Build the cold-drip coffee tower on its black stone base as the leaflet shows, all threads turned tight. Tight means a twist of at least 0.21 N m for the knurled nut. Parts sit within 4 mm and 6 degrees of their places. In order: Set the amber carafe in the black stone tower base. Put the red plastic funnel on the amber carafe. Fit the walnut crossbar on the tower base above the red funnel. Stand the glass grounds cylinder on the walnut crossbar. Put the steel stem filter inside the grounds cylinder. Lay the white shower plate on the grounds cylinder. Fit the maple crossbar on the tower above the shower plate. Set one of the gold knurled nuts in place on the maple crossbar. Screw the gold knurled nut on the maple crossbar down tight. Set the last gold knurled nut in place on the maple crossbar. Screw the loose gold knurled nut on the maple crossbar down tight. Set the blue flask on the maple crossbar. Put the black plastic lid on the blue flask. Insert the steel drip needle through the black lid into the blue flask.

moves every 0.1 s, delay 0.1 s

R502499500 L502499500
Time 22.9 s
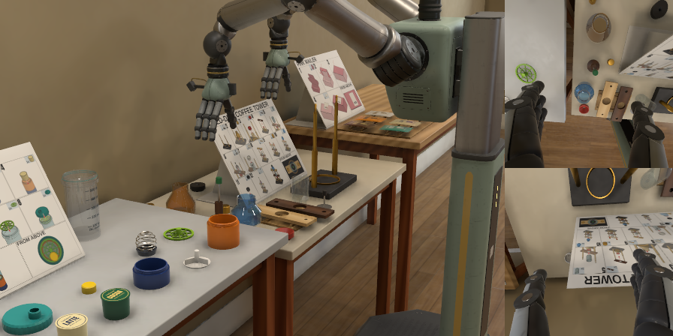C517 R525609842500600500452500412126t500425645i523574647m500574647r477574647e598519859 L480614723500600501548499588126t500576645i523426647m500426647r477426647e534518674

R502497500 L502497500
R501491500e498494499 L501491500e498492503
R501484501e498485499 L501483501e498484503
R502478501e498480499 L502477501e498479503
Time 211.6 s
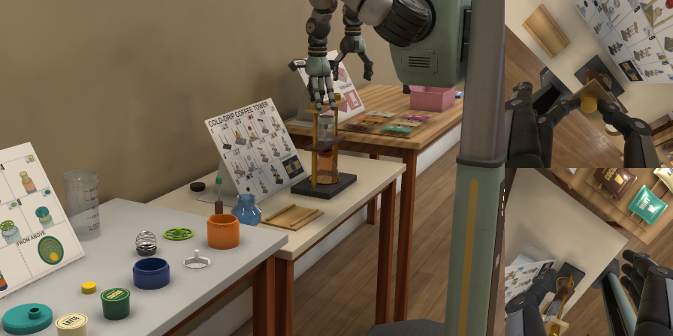C517 R592602878500600500599500515100t500441645i523558647m500558647r477557647e663513879 L554609789500600499493501600020t500520644i523413641m500482646r477413641e534492731

L498499500500550500500
L498499500500536500500
L499498501500521500500
L498498501500515500500i500499499m500536480e506495503
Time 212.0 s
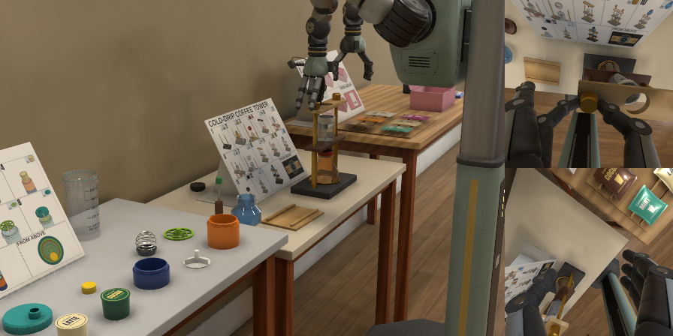C517 R592602878500600500599500515100t500441645i523558647m500558647r477557647e663513879 L554609788500600499553501585020t500520644i523416643m500482646r477412641e536489732

L498498501500513500500
L499499501500512500500
L499499501501513500500i500502501
L499498501501513500500
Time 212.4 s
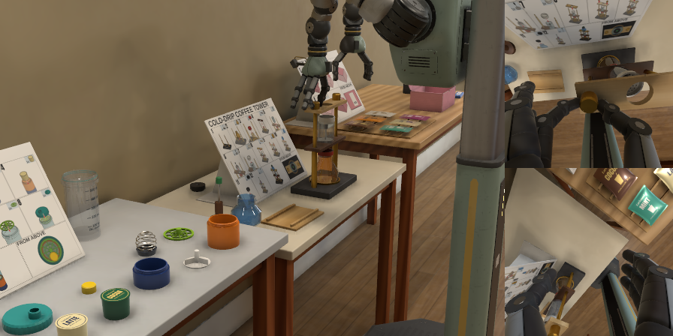C517 R592602878500600500599500515100t500441645i523558647m500558647r477557647e663513879 L554609788500600499570501572020t500520644i523415642m500482646r477412640e538487732

L498498501501513500500
L498498502500513500500
L499498501500513500500i500502501
L499499501501513500500
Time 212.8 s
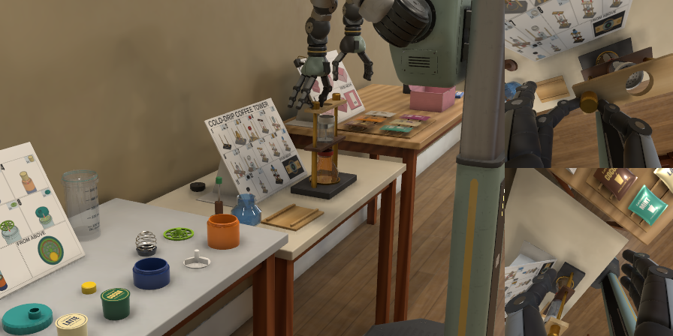C517 R592602878500600500599500515100t500441645i523558647m500558647r477557647e663513879 L554609788500600499583501556020t500520644i523417643m500482646r477412640e539486733

L499499501501513500500
L499498502500513500500
L499498502500513500500
L499498502501512501500
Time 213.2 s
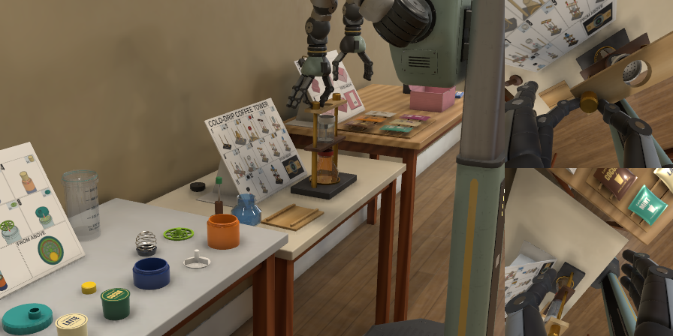C517 R592602878500600500599500515100t500441645i523558647m500558647r477557647e663513879 L554609788500600499593500537020t500520644i523418644m500482646r477412640e540485733

L499498502501512501500e506496502
L499498502501513500500
L499498502501514500500
L499498502501513500500
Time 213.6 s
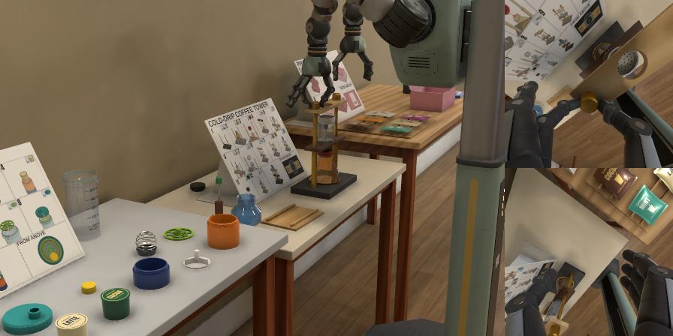C517 R592602878500600500599500515100t500441645i523558647m500558647r477557647e663514879 L554609788500600499598500518020t500520644i523418644m500482646r477412640e542484733

L499498502500513500500
L499498502500513500500
L499498502501513500500
L500498502501513500500
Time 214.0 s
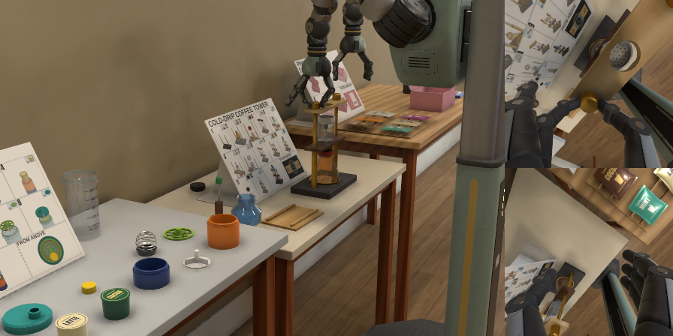C517 R592602878500600500599500515100t500441645i523558647m500558647r477557647e663514879 L554609788500600499600500498020t500520644i523418644m500482646r477412640e544483734

L500498502501513500500
L500498502501510500500
L500498502501507500500
L500498503501505500500
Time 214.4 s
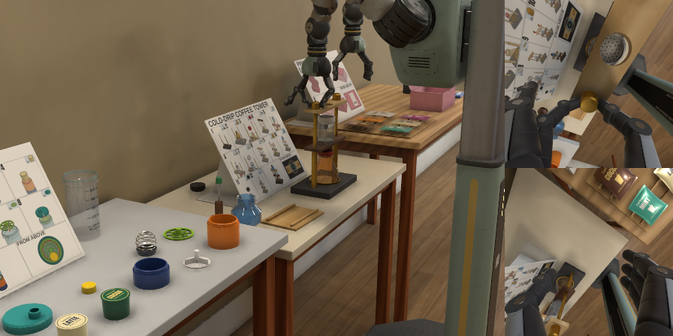C517 R592602878500600500599500515100t500441645i523558647m500558647r477557647e663514879 L554609788500600499598500482020t500520644i523418644m500482646r477412640e544482734

L500498503501504500500
L500498503501504500500
L501498503501505500500
L501498503501505500500
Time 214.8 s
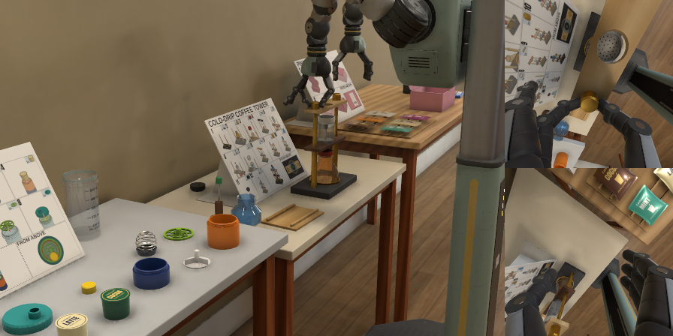C517 R592602878500600500599500515100t500441645i523558647m500558647r477557647e663514879 L553609788500600499597500475020t500520644i523418644m500483646r477412640e545482734

L501498503501505500500e504498503
L501498503501504500500
L501498503501505500500
L502498504501505500500
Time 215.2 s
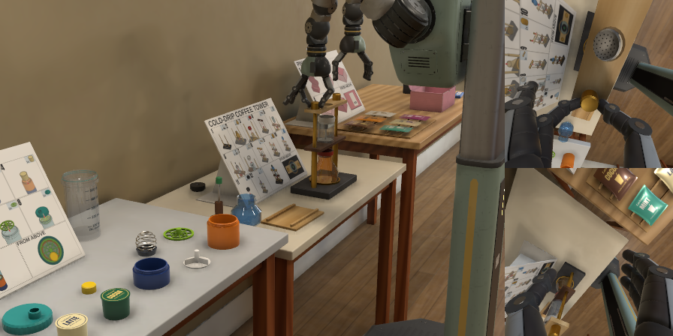C517 R592602878500600500599500515100t500441645i523558647m500558647r477557647e663514879 L553609788499600499595500469019t500520644i523418644m500483646r477412640e546481735

L502498504501505500500
L502498504501509499500
L502498503501511499500
L502498503501508500500
